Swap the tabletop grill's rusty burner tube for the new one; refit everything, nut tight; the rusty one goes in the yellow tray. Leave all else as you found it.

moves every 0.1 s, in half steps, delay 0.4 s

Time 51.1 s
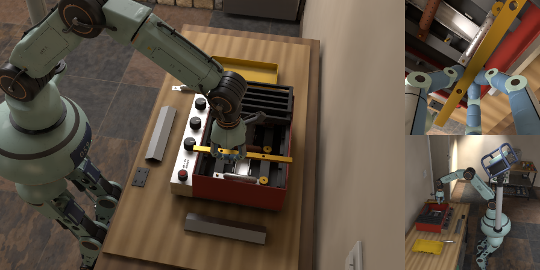C550 R518729424507600507484508402010t500479647i507507644m494506644e440630447

hold
R500502500
R502506499501498497500
R502514499502498496500
R501520497502500496500
R501524497502500496500
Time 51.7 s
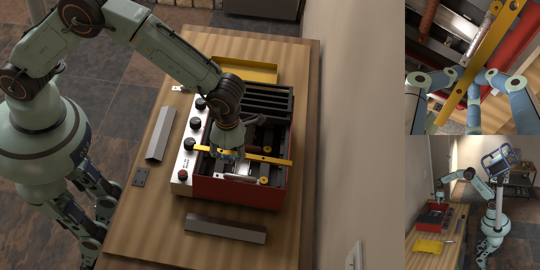C550 R518730425508599507481509402010t500479647i507507644m494506644e439630447

R500526500
R500524500i496493497m503492497
R500520500
R500516500
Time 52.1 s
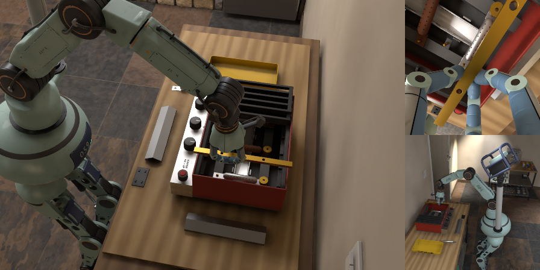C550 R518733424511599509481510402010t500479647i507507644m494506644e440631446

R500510500
R500504500i495495497m507494496
hold
hold
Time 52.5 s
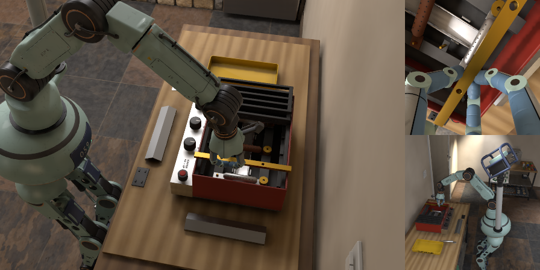C550 R518738424511599509482511402010t500479647i507506644m493506644e442632446

Rt500508497i498496498m503495498
Rt500505498i499498499m502497499
Rt500502499i500499499m501499499
R500502500t500499500i501500500m499500500
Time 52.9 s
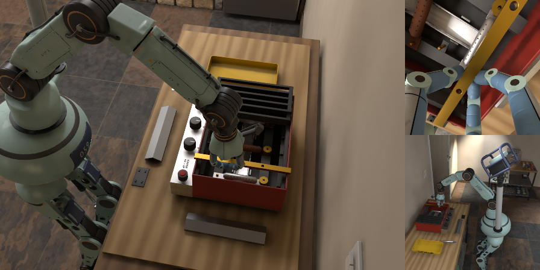C550 R518739424511599509482511402010t500479647i507506644m494506644e442632445

Rt500497500i502501500m497501500
Rt500495500i504502500m495502500
Rt500495499i511505501m487505501
Rt500498500i510504502m489504502
Rt500502500i508503502m491503502
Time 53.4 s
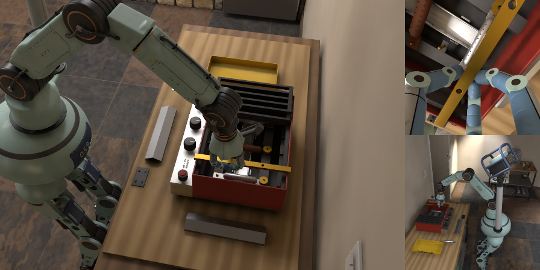C550 R518739424511599509482511402013t500477647i508507644m493507644e442632445

R500498500
R500490500i502501501
R500478500
R500466500
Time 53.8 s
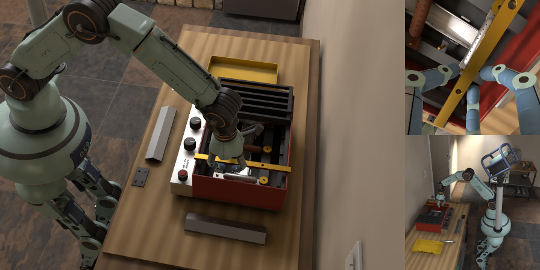C550 R518739424511599509482511402030t500474647i518511646m482511646e442633445

R501462502500502500500i501500500
R509472506500508500500
R517488515499518503500t500506500i495497500m504497500
R535498527501538504500t500512500i490494500m510494500
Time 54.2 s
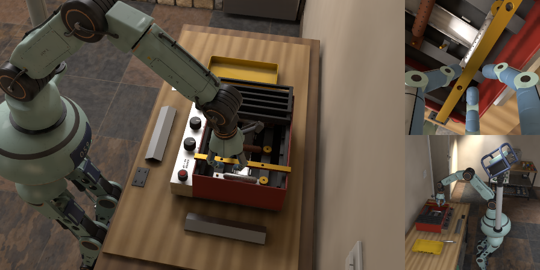C550 R518735424511599509482511402031t500476647i520512647m480512646e440631446

R552502543502558506500t500512500i490494500
R566510557502576506500t500502499i497498499m502499499
R577520567502588506500t500503498i496498498m503498498
R579534570503592505500t500502499i498499499m502499499
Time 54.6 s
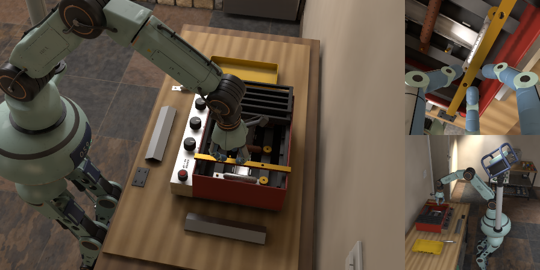C550 R521731427511599508471511405027t500479647i519511647m481511646e440630447

R577544567502590503500t500504500i497498500m503498500
R564548554498574501500i498499500m502499500
R548546540500556500500
R528534525500536500500t500501501i499500501m501499501
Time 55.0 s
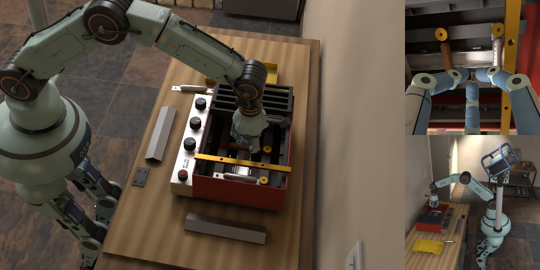C550 R538735441509600503418509444009t500487645i511506646m489507645e453642454

R514520510499518498500t500501500i499499500m501500500
R505508504t500500501i500500501m501500501
hold
hold
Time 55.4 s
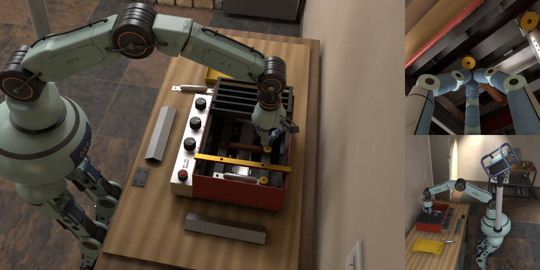C550 R549745450507600499402507484005t500490646i509506646m490506646e462656459

hold
R500506500502502499500
R500514500502504499500
R498524501501506502500
R498534501501506502500
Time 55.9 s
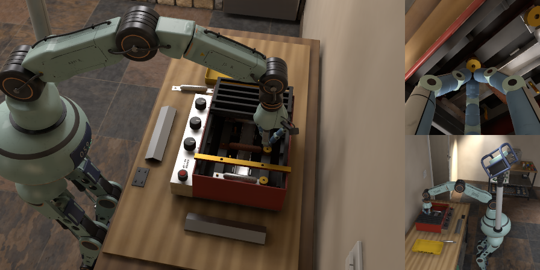C550 R549746451508600498401508487005t500490647i509506647m491506647e462657460

R500538500
R500536500
R500528500
R500524500
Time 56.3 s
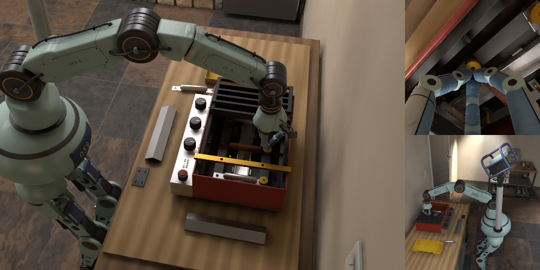C550 R549751451507600499401507491005t500490647i509506647m491505647e463659459

hold
R502524499t500500499
hold
hold
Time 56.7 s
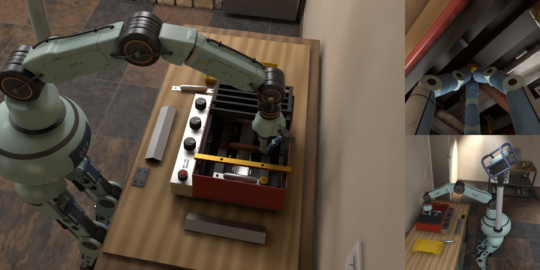C550 R549754451508600499401508491004t500490647i509504646m491504646e464661459

R503524501497466499500m500502502
R503522501494432502500i500502502
R503522501492410503500
R503522498492398503500i501501501
R503522498492390503500t500502499i498498499m503501499
R502522499492390503500
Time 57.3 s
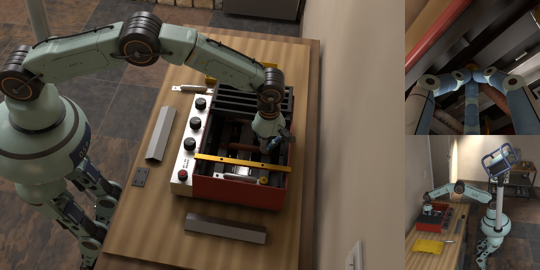C550 R549754451508600499402508481004t500490646i509504646m491504645e464660459

R502522499492390503500m503500499
R501520497492392503500t500501500m502500500
R501520497491390501500
R501520497491392501500
